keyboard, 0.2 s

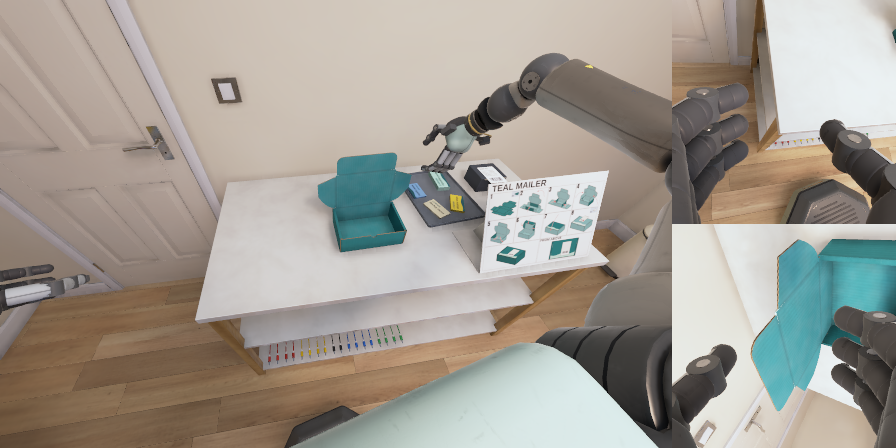R 283 403 661, -38 81 45, 6 50 -86, 68, tips 0 -43 145, 23 42 147, 0 42 147, -23 42 147. L -478 382 218, 13 68 72, 99 -16 -3, 50, tips 0 35 145, 23 -33 147, 0 -33 147, -23 -33 147. Base. Head -20 47. Camera 1528, 0 73 68, 100 0 0

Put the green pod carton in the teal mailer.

R> d1 L> d1 x1 B -6 -62 3.5
